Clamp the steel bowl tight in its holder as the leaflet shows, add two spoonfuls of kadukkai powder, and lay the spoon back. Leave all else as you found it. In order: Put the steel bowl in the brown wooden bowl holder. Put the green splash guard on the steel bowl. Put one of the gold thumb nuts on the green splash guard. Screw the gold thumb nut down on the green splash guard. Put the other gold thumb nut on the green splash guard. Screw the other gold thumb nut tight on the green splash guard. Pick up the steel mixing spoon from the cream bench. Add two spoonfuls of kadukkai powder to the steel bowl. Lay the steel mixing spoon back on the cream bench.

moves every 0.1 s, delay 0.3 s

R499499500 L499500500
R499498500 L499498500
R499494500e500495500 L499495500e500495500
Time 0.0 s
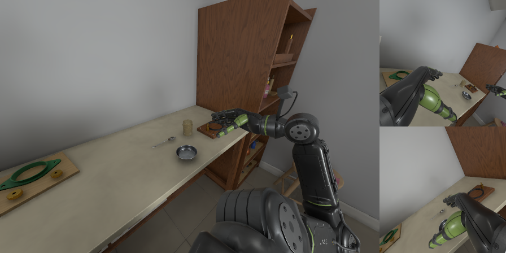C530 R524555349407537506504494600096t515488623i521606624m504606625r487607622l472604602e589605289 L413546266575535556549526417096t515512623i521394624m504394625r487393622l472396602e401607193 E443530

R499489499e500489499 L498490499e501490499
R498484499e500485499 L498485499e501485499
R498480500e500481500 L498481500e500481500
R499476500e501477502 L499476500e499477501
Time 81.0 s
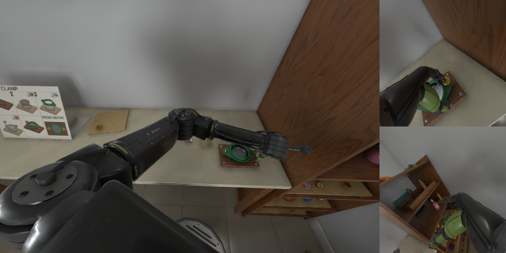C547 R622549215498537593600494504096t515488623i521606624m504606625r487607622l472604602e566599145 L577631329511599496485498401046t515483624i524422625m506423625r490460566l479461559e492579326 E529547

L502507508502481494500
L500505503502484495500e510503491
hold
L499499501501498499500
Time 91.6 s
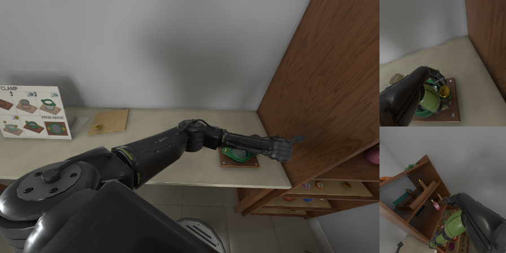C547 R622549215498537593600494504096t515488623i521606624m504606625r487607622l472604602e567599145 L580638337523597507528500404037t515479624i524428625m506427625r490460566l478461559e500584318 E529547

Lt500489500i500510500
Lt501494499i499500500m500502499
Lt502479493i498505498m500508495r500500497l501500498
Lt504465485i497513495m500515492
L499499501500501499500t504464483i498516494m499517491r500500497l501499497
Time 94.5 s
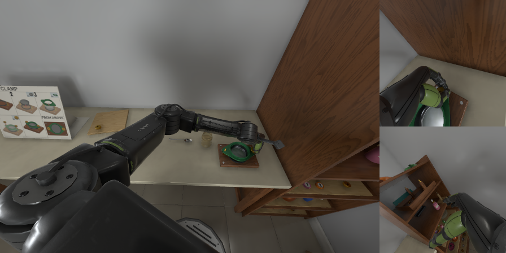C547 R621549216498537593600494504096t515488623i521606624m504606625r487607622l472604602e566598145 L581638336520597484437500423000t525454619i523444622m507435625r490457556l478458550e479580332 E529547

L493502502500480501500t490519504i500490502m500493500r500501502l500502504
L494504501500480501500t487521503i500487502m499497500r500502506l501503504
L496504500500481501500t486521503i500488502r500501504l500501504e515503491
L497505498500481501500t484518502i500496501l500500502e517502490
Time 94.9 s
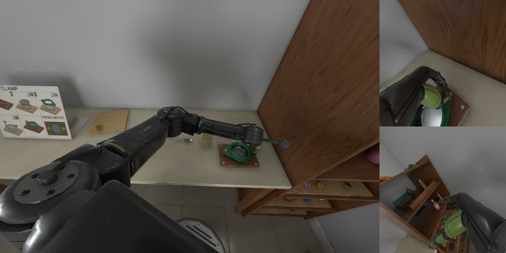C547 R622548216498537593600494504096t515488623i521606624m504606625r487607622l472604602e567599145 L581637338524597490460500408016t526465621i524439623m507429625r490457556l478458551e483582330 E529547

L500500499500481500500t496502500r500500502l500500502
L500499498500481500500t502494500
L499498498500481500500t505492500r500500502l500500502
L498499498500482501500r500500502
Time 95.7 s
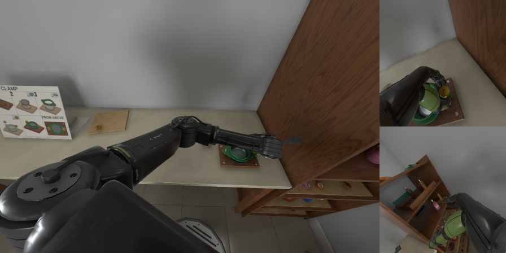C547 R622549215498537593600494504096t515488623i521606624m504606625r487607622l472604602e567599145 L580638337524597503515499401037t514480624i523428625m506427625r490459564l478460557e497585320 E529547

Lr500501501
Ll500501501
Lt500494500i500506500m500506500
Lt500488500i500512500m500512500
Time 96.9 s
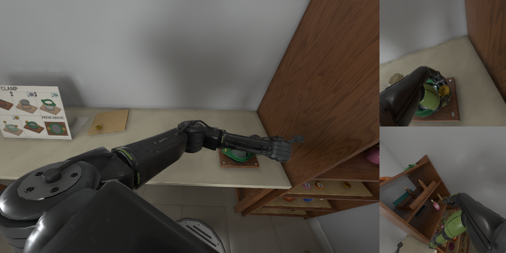C547 R622549215498537593600494504096t515488623i521606624m504606625r487607622l472604602e566599146 L580639337523597506527500404023t515471624i524434625m505433624r490460563l479461556e499586318 E529547

L499498503500519500500
L500498503500519500500m501516493r500499497l500499498
L500498502500519499500
L500498502500520499500t497462482i498518494m501514494r499499498l500500498
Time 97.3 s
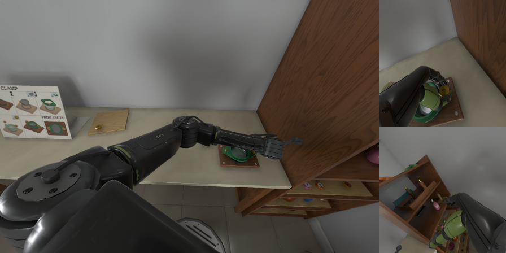C547 R622549215498537593600494504096t515488623i521606624m504606625r487607622l472604602e567599145 L580638337524597501508500400022t519472624i523434625m505435624r491460559l479460554e495584322 E529547

L501498502500520499500e486493511
L502498501500520499500t492461482m500512495r499499499l500499499
L502497501500520499500
L500498501500520500500t490462482r500498499
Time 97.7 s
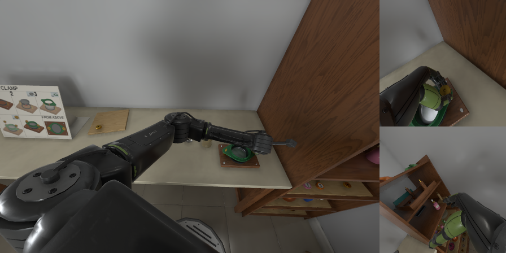C547 R622548215498537593600494504096t515488623i521606624m504606625r487607622l472604602e567599145 L580639338523597494477500403021t525472624i523435624m505439623r490459557l479459552e487583328 E529547

L498498502500520500500
L498498502500520500500t490463482i499514495m501515494
L496498503500519500500t490465483m501517493
L494498505500512500500t491467484i499510497m500519492
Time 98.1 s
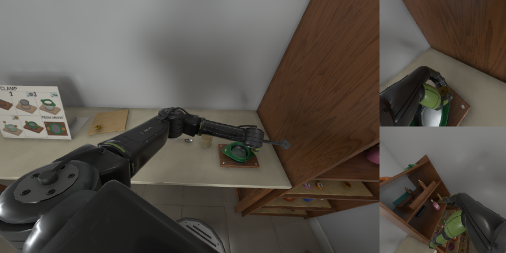C547 R622549215498537593600494504096t515488623i521606624m504606625r487607622l472604602e566599145 L581638337521597488451500413018t523470624i523438624m505435624r490457556l478458551e481581330 E529547

hold
Lt491471485i499504498m498521490
L493498509t491473486i499501499
Lt490475488i499500500
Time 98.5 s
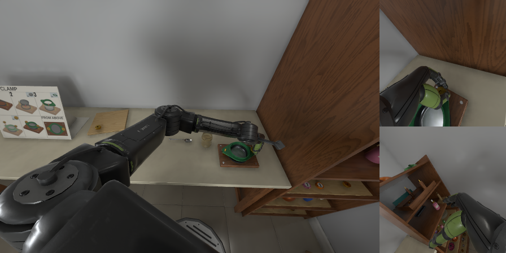C547 R622549215498537593600494504096t515488623i521606624m504606625r487607622l472604602e566599146 L581638336519597484436500424011t519465623i523445622m507433625r490457556l478458551e479580332 E529547

Lt496482492m500516493
L492497510t497493498i500501500m501506498
Lt500501500i501500500m500499500
L492496509t499502500i501498500m500497500
L493493508t498504500i500496500m499495500
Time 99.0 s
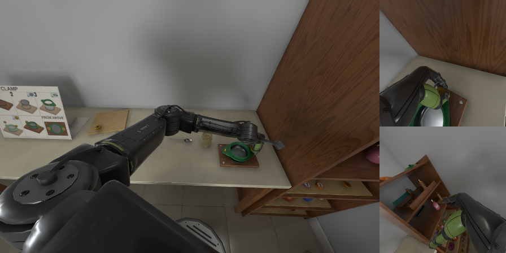C547 R621549216498537593600494504096t515488623i521606624m504606625r487607622l472604602e566599146 L581638336519597484435500424012t520465623i523444623m505432625r490457556l478458551e479580332 E529547

L494486508t495517500i500483501m500486499r500502504l501502502e499489504
L495478506t492517500i500481501m501490500l501503503e498484506
L496475502t494514500i499484501m501497500r500502507l500502505
L496478501t498504500i499495500
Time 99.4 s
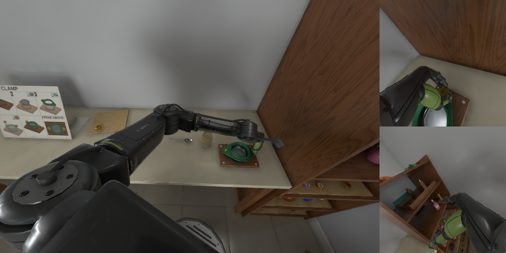C547 R622549215498537593600494504096t515488623i521606624m504606625r487607622l472604602e567599145 L580636338519597484436500423029t520475624i524436624m505425625r490458557l478459552e478578333 E529547

L498486501t500499500i499500500r500500504l500500502
Lr500500502l501500502
L499498500r500500502
Lr500500502l500500502
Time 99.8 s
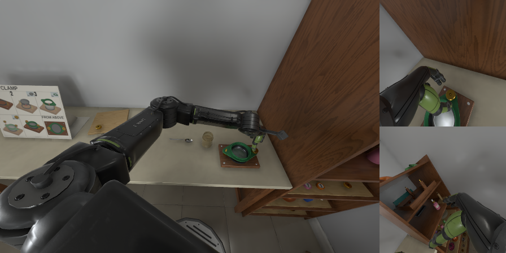C547 R622549215498537593600494504096t515488623i521606624m504606625r487607622l472604602e567599145 L579627339519597485436500423050t515486624i523421625m506421625r490460563l478461556e477573335 E529547

L497498501500499500500t500505501i500494501m500494500
L487495503500497500500l500500501
L475491505500494500500t500504500
L461493507500490500500
L452497509500488500500e460498508
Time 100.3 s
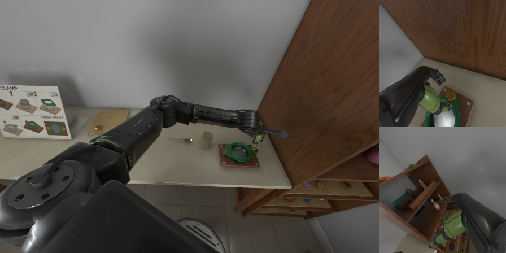C547 R622549215498537593600494504096t515488623i521606624m504606625r487607622l472604602e567599145 L578627339519597485437500422055t515488624i523418626m506418625r490460566l478461559e476573335 E529547

L447499510499487500500e457498506
L446499511499487500500e456499503
L446500511500487500500e456500500
L446501510500487501500e456499498
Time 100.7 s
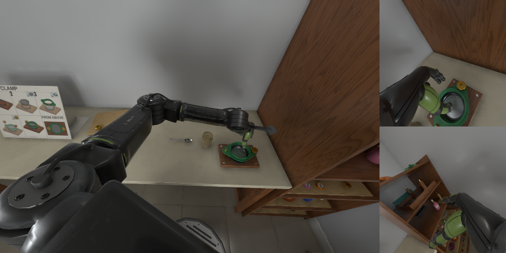C547 R622548215498537593600494504096t515488623i521606624m504606625r487607622l472604602e567599145 L562625343521597488449500414060t515490624i523416626m506416625r490460566l479461559e459573338 E529547

L446500510500487501500e457496496
L446500511500487500500
L447500511499487500500
L447500511499487500500
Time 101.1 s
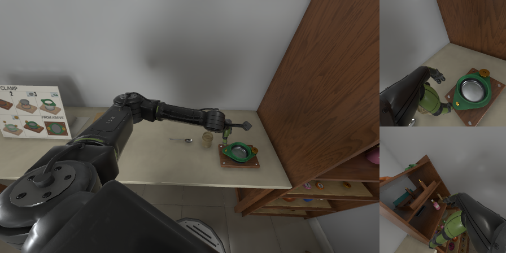C547 R622549215498537593600494504096t515488623i521606624m504606625r487607622l472604602e567599145 L539625347523597492467500406060t515490624i523416626m506416625r490460566l479461559e441572338 E529547

L447499511500487500500
L447500510500487501500e459490484
L447500510500487501500e461488482
L447499511500487500500e462487479
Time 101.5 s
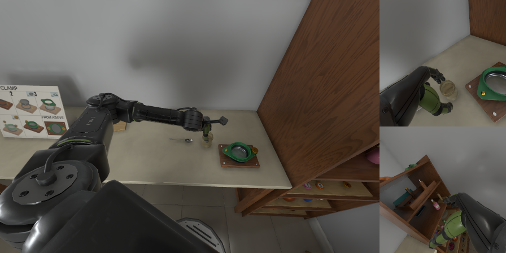C547 R622549215498537593600494504096t515488623i521606624m504606625r487607622l472604602e567599145 L519625352525597496484500401060t515490624i523416626m506416625r490460566l479461559e426571334 E529547

L447499511500487500500
L447500511499487500500
L448500511499488501500
L448500511500487501500
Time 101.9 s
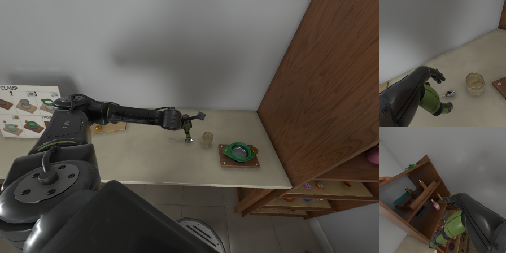C547 R622549215498537593600494504096t515488623i521606624m504606625r487607622l472604602e567599145 L497625356525597501504500400060t515490624i523416626m506416625r490460566l479461559e409567326 E529547

L448500510500487500500
L447499511500487500500
L447499511500487500500
L448499511500487500500
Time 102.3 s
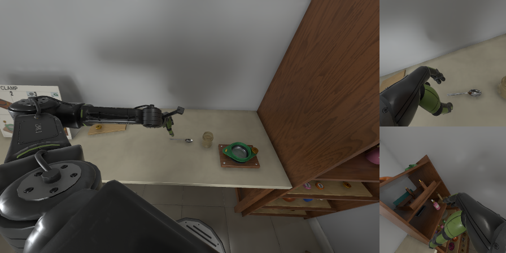C547 R622549215498537593600494504096t515488623i521606624m504606625r487607622l472604602e567599145 L471625362524597506525500403060t515490624i523416626m506416625r490460566l479461559e393560312 E529547

L448500511500487501500
L448500511500487501500
L449499511500487500500
L448499511500487500500e491492481
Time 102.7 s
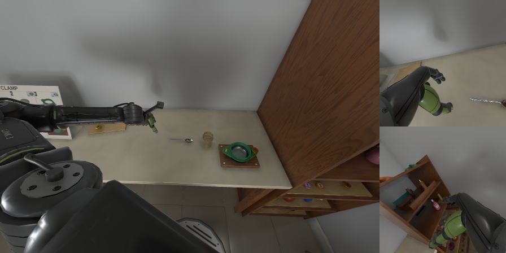C547 R622549215499537593600494504096t515488623i521606624m504606625r487607622l472604602e568599145 L448625367523597510543499410060t515490624i523416626m506416625r490460566l479461559e385553301 E529547

L448499511500487501500e493495484
L449499511500487501500e494496486
L449499511500487500500
L449500511500487500500
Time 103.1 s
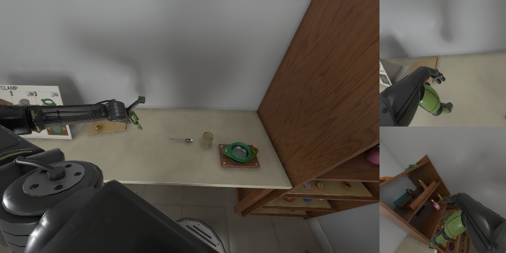C547 R622548215498537593600494504096t515488623i521606624m504606625r487607622l472604602e568599145 L426625372520597514560499420060t515490624i523416626m506416625r490460566l479461559e381549293 E529547

L448499511500487501500
L449499511500487501500
L449499511500486500500
L449499511500486500500
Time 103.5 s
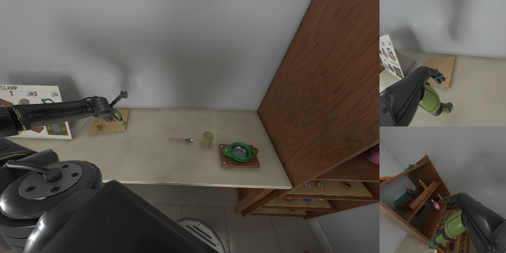C547 R622548215498537593600494504096t515488623i521606624m504606625r487607622l472604602e568599145 L403625377517597518574499433060t515490624i523416626m506416625r490460566l479461559e380547289 E529547

L449499511500487501500
L450502511500487501500
L456512510501487501500
L463522508500487501500
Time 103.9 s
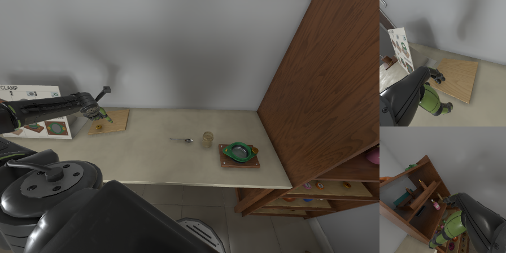C547 R622548215499537593600494504096t515488623i521606624m504606625r487607622l472604602e568599145 L380625382513597521586499449060t515490624i523416626m506416625r490460566l479461559e381548290 E529547

L474525506500489501500
L484522504500492501500
L493512502
hold
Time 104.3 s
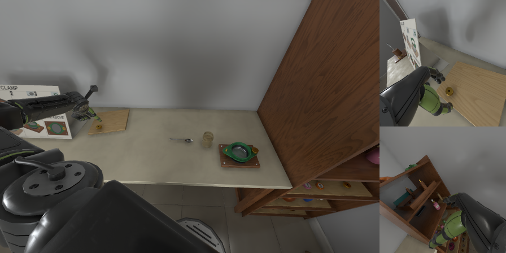C547 R622548215499537593600494504096t515488623i521606624m504606625r487607622l472604602e568599145 L362631385509597522594499466060t515490624i523416626m506416625r490460566l479461559e384552298 E529547

hold
hold
L501499501
hold
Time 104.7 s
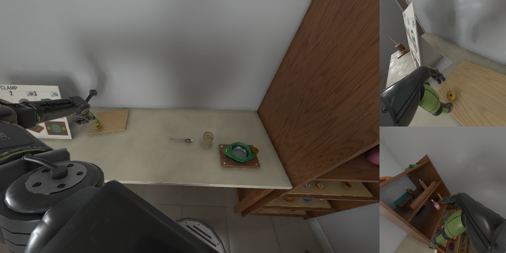C547 R622548215499537593600494504096t515488623i521606624m504606625r487607622l472604602e568599145 L358636386507597523596500471060t515490624i523416626m506416625r490460566l479461559e385554300 E529547

L502504502t500494500i500509500m500505500
L504512503
L504518503t500494500i500504499m500505500
L502520503t500496500i500502499m500505500
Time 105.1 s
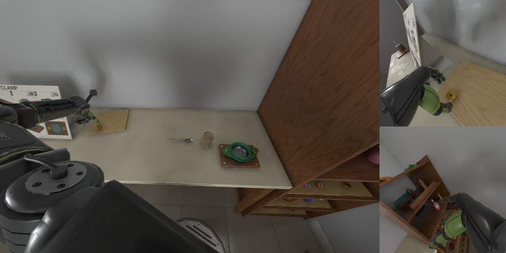C547 R622548215499537593600494504096t515488623i521606624m504606625r487607622l472604602e568599145 L358636386507597523596500471059t515490624i523416626m506416625r490460566l479461559e385554300 E529547

L502518502t500496500i500504500m500502500
L502515501t501484498i500510499m500507498r500500498l500499498
L501510500t500495499i500502500m500503499r500500499l501500500
Lt500503500i500497500m500500501r500500501
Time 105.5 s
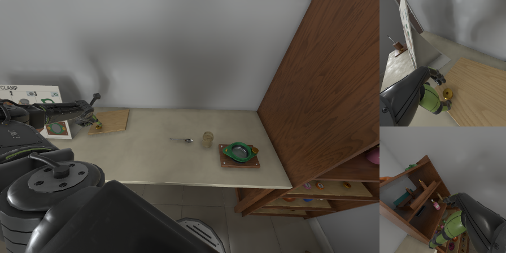C547 R622548215499537593600494504096t515488623i521606624m504606625r487607622l472604602e568599145 L359644387507597523596500471045t515483624i523424625m506423625r490460566l479461559e388558305 E529547

Lt500508501m500498501l500500501
Lt500505501r500500501l500500501
hold
hold
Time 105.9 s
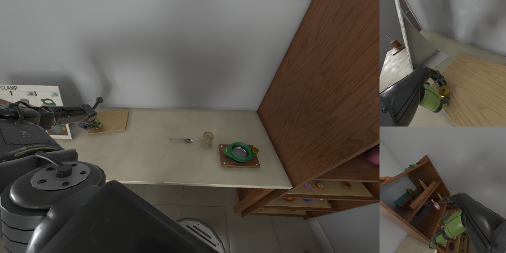C547 R622548215499537593600494504096t515488623i521606624m504606625r487607622l472604602e568599145 L359648387507597523596500471038t515479624i523427625m506425625r490460566l479461559e389559306 E529547

hold
L503498501
hold
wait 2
Lt500488500i500510500m500510500
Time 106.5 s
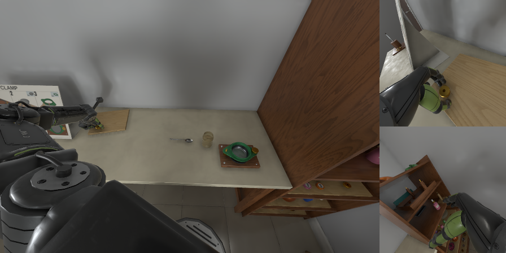C547 R622548215499537593600494504096t515488623i521606624m504606625r487607622l472604602e568599145 L360648388507597523596500471042t515482624i523425625m506425625r490460566l479461560e389559306 E529547

Lt500487500i500511500m500512500
Lt500488500i500512500m500512500
Lt500498499i500499500m500500499r500500499
Lt501489496i499501498m500502497r500500497l500500498
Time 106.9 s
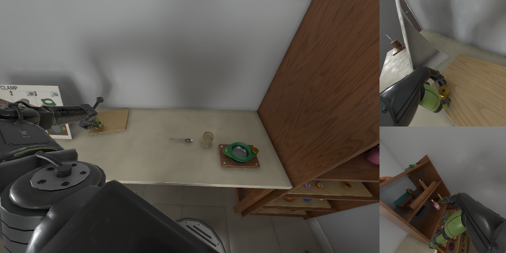C547 R622548215499537593600494504096t515488623i521606624m504606625r487607622l472604602e568599145 L360648388507597523596500471027t515474625i523433625m506432626r490460566l479461560e389559306 E529547

Lt502483494i499504497m500505496l501500497
Lt501488497i499504499m500505498r500500497
Lt500488497i499508499m500509498r500500497l501499497
L501493500r500500497
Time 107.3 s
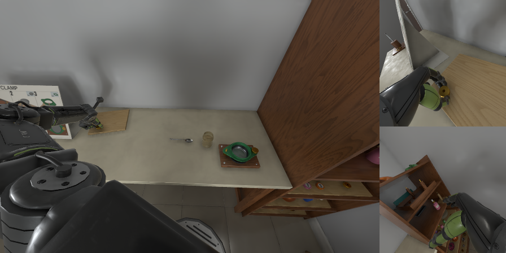C547 R622548215499537593600494504096t515488623i521606624m504606625r487607622l472604602e568599145 L360648388507597523596500471025t516472624i523432625m506431625r490460564l479461558e389559306 E529547

L502480500r500500497l500500498
L504466499500502500500i500506498r500500497l500500498
L508455498500505500500
L516454496500508500500t501485496i499506498m500509497r500499497l500499498
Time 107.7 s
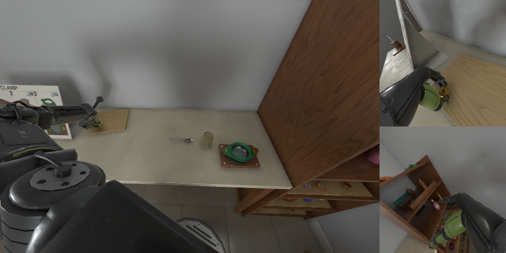C547 R622548215499537593600494504096t515488623i521606624m504606625r487607622l472604602e568599145 L360645387507597523596500471024t515472624i523434625m506432625r490460560l479460555e388557304 E529547

L530462493500509500500t502483495i499507498e487488475
L542476490500509500500t502481494i498508498m499511496
L550489489500509499500r499499499l500499499
L553497488500509499500
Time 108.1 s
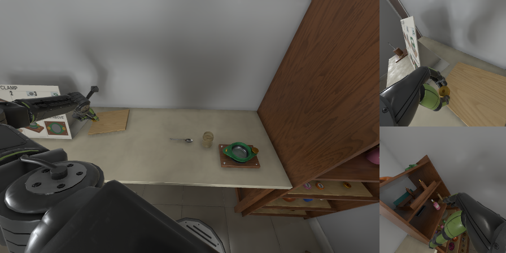C547 R622548215499537593600494504096t515488623i521606624m504606625r487607622l472604602e568599145 L367627386509597522592500462024t515472624i524434625m507432625r490459557l479460552e382550295 E529547

L555500488500508500500i499509498r500499499l500499499
L554500487500508500500
L554500487499508500500
L553500487499508500500
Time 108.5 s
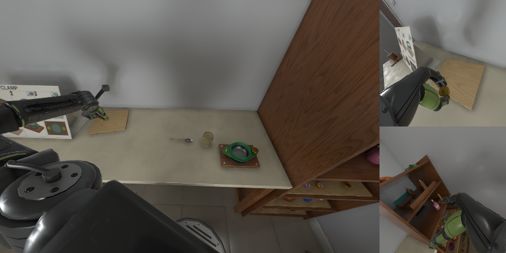C547 R622548215499537593600494504096t515488623i521606624m504606625r487607622l472604602e568599145 L386624381512597522587500451024t515472624i523434625m506432625r490458556l478459551e381549291 E529547

L554500488500508499500
L554500488500508499500
L554500488500508500500
L554500488499508500500
